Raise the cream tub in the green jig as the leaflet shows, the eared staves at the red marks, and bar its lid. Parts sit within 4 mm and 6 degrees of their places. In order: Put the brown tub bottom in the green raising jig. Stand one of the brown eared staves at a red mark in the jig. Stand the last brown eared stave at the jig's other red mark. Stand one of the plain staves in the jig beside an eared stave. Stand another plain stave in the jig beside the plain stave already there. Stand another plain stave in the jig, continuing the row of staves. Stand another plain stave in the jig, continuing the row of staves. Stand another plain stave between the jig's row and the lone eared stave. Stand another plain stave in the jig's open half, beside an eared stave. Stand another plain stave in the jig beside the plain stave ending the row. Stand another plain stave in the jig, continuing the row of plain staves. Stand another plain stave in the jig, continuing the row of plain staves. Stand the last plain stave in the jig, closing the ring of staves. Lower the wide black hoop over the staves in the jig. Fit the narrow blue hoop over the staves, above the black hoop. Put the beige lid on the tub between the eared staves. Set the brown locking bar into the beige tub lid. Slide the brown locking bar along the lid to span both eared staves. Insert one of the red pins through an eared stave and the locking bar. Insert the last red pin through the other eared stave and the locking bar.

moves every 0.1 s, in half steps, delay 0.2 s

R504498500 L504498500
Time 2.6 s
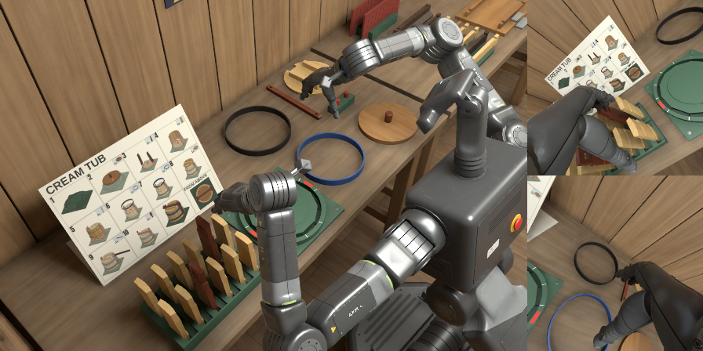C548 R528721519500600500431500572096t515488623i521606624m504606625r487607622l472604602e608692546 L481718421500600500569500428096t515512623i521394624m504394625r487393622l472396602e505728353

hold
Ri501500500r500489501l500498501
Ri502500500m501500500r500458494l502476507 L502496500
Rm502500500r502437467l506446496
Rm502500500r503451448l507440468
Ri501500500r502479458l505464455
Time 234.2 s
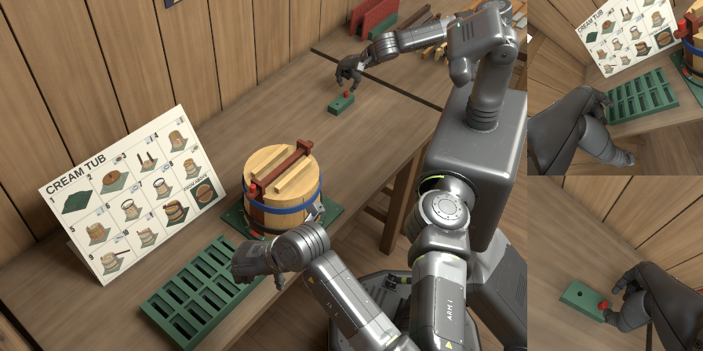C548 R557763591498600503426496567015t515526624i515569625m506543574r490540566l479539560e654696575 L487723388500600500589500454059t515504624i515403626m506456574r490460566l479461560e555697319

R498534502t500501501i500497500
R498522502t500503501i500495500
Rt500504500i500495500
R500502500t500506500i500495500
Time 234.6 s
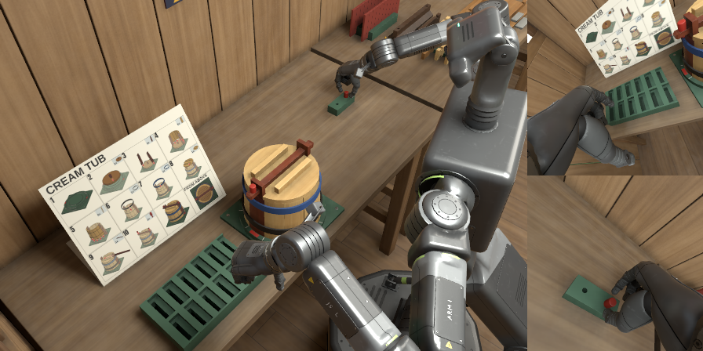C548 R557769591498600502426497567014t515526624i515568625m506543574r490540566l479539560e652696575 L487723388500600500589500454059t515504624i515403626m506456574r490460566l479461560e555697319

Rt500505500i500495500
Rt499504500i500495500
Rt500505500i501494500
Rt500503499i500497499
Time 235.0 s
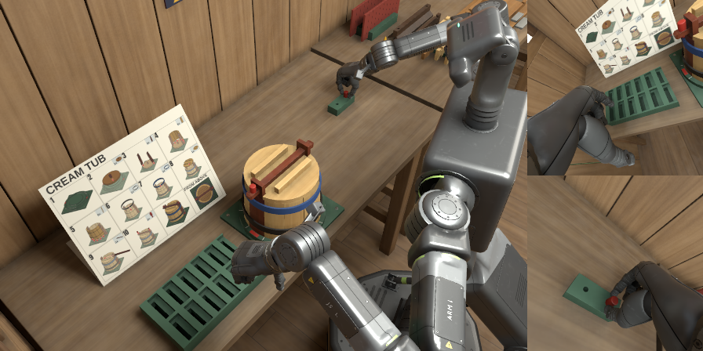C548 R557770590497600502426497567005t515532625i516561626m506543574r490540566l479539560e652697575 L487723388500600500589500454059t515504624i515403626m506456574r490460566l479461560e555697319

Rt501507498i501494498m500500498r500500499l500500499
Rt501511496i501490496m500500497r500500497l501500497
R498496500m500500497
R498476500t501511497i502489497m500500497r500500497l501500497
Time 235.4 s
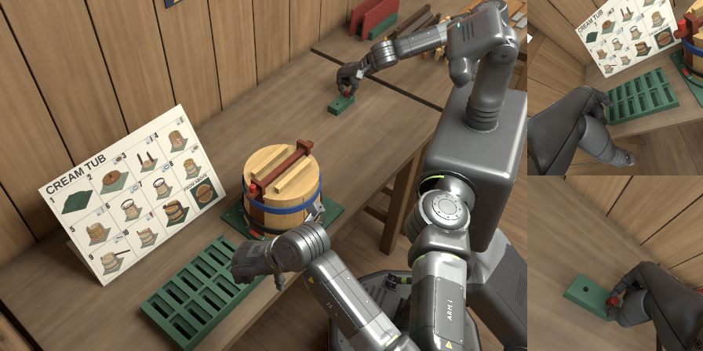C548 R557770590497600502426497567003t515533625i516560626m506543573r490540565l479539559e652697575 L487723388500600500589500454059t515504624i515403626m506456574r490460566l479461560e555697319

R498452500m500500497r500500497
R495434492t501512497m500500497l500500498
R490428481i501489496m500500497r500500497l500500498
R477426446m500500497l500500498
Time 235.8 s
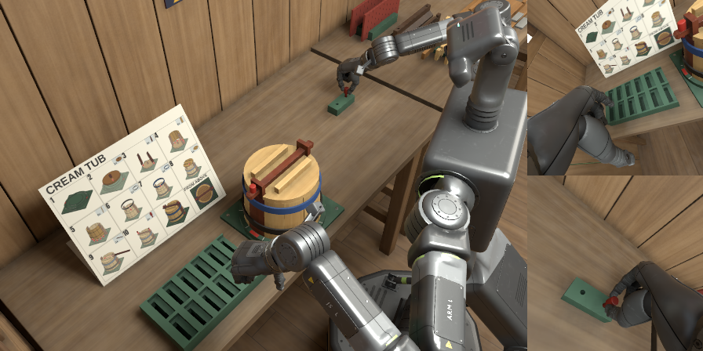C548 R557764590497600502426497567003t515534624i516559626m506544569r490540561l479539556e653696575 L487723388500600500589500454059t515504624i515403626m506456574r490460566l479461560e555697319

R462428413t502512496i502488496m500500497r500501497l500501498
R452432388m500500497l500501498e438486522
R449438382e418480524
R449440378m500501498r499501499l500501499e402470523
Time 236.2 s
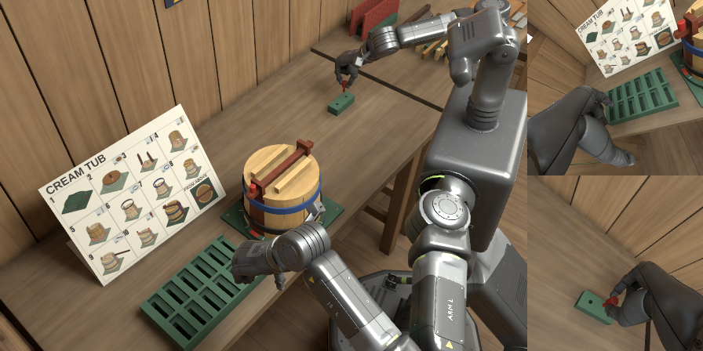C548 R552750579497600502426496567003t515534624i516559626m506544566r491541558l479540553e651695576 L487723388500600500589500454059t515504624i515403626m506456574r490460566l479461560e555697319

R451446378
R451444376
R449446376m500500499r500501499l500501499
R449446376
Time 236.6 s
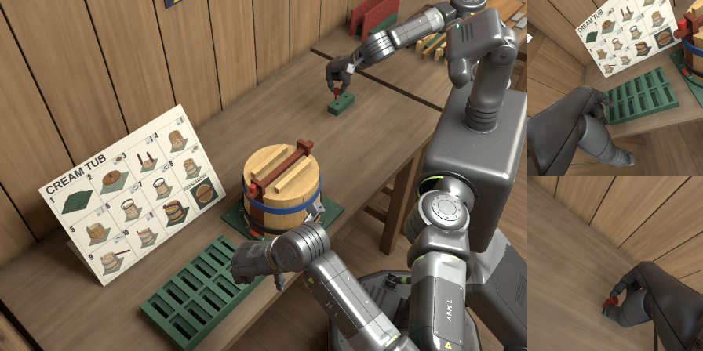C548 R543739555497600502426496567003t515534624i516559626m506545564r490542557l478541552e633690580 L486723388500600500589500454059t515504624i515403626m506456574r490460566l479461560e555697319

R449446376e349450470
R451448376e353444451
R451448378e360444439
R451450376e364448422
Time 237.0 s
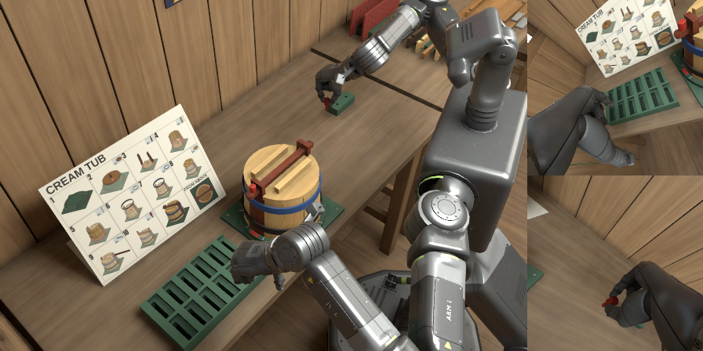C548 R533729531497600502426497567003t515534624i516559626m506545563r490542556l478542551e606683577 L486723388500600500589500454059t515504624i515403626m506456574r490460566l479461560e555697319

R451450378e383432410
R455458382e404416398
R458466391e427418402
R468488419e445454423
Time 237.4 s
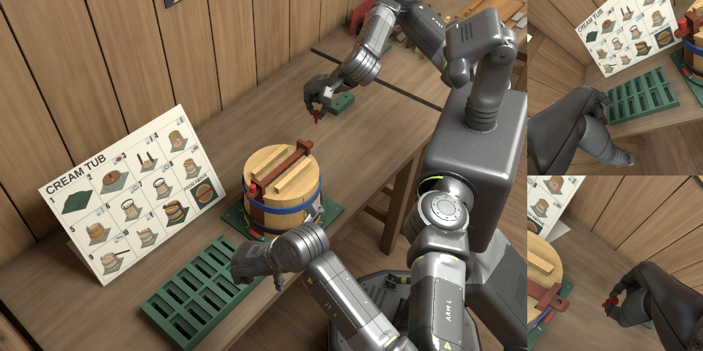C548 R524720507498600502426497567003t515534624i516559626m506545563r490542556l478542551e580671564 L486723388500600500589500454059t515504624i515403626m506456574r490460566l479461560e555697319

R479508446e457488448
R490514475
hold
hold
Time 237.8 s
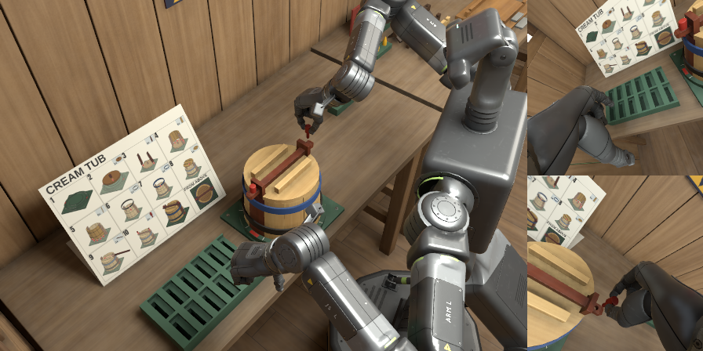C548 R518718492498600502426497567003t515534624i516559626m506545563r490542556l478542551e568661548 L486723388500600500589500454059t515504624i515403626m506456574r490460566l479461560e555697319

R502500502
hold
R502502500500500502500
R504508500
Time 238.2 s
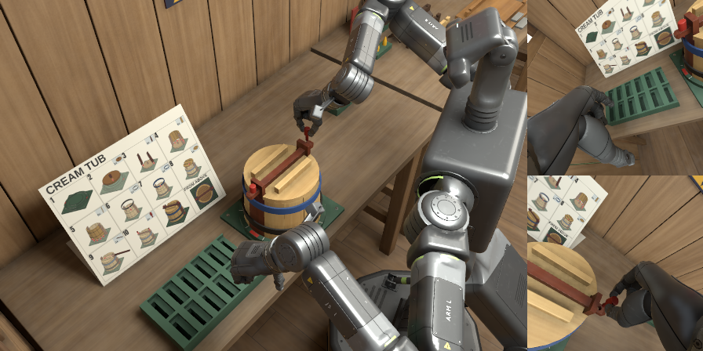C548 R518719492498600502426497567003t515534624i516559626m506545563r490542556l478542551e567661547 L486723388500600500589500454059t515504624i515403626m506456574r490460566l479461560e555697319

R506514501
R504516502
R502516502500500502500
R500516500
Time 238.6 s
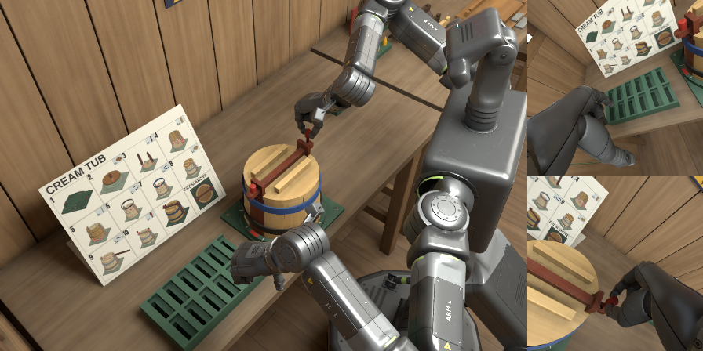C548 R518721491497600502426496567003t515534624i516559626m506545563r490542556l478542551e566662547 L486723388500600500589500454059t515504624i515403626m506456574r490460566l479461560e555697319

R500514502
hold
hold
hold
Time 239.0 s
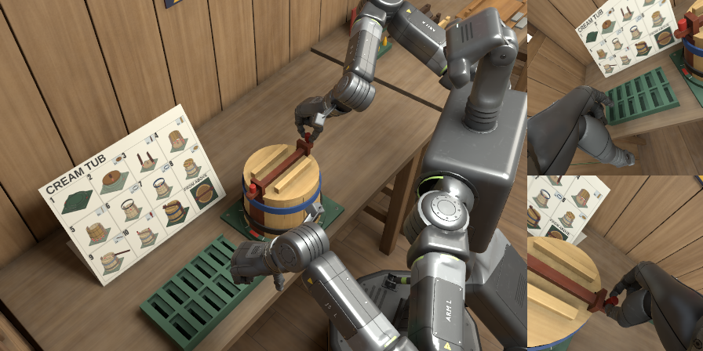C548 R518724491496600502426495567003t515534624i516559626m506545563r490542556l478542551e565664547 L486723388500600500589500454059t515504624i515403626m506456574r490460566l479461560e555697319

hold
Rt503512497r500501500
R502498502
R504498504
hold
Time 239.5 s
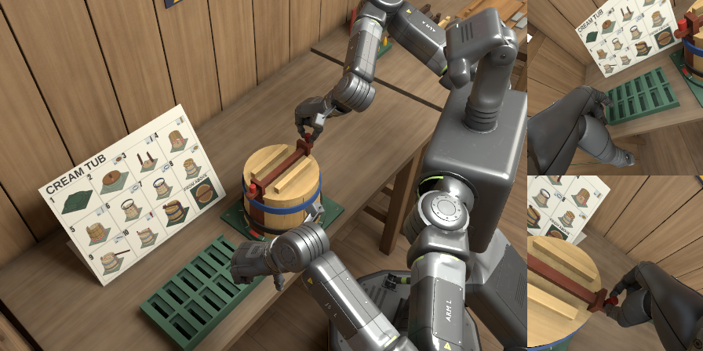C548 R518724491496600502426495567003t516534625i516559626m506545563r490543556l478542551e565664547 L486723388500600500589500454059t515504624i515403626m506456574r490460566l479461560e555697319

hold
hold
R500508502500500498500
R498516502500500496500
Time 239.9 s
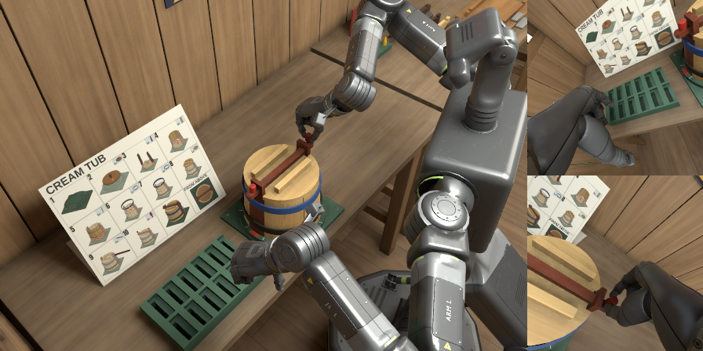C548 R519724492496600502426495567003t517534625i516559626m506545563r490543556l478542551e566664548 L486723388500600500589500454059t515504624i515403626m506456574r490460566l479461560e555697319

R498522504497500494500
R498520504497502494500t500509497i501491497
R500512504498502496500t500503499i500497499
Rt500499500i500501500
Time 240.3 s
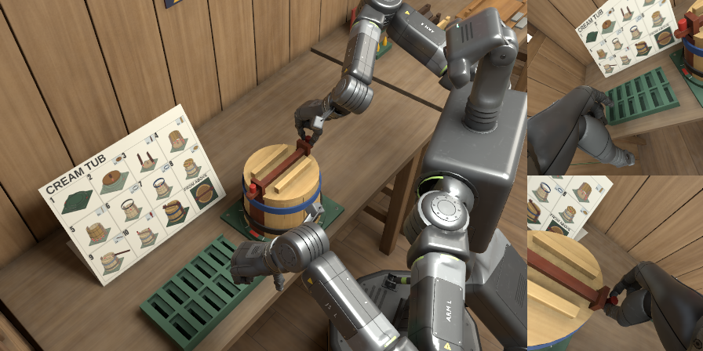C548 R519727492499600502426498567003t517534625i516559626m506545563r490543556l478542551e565665548 L486723388500600500589500454059t515504624i515403626m506456574r490460566l479461560e555697319

Rt500499500i500501500
Rt500498500i500502500
R500500502t500498500i500502500
Rt500495500i500505500m500500502r500499501l500499501
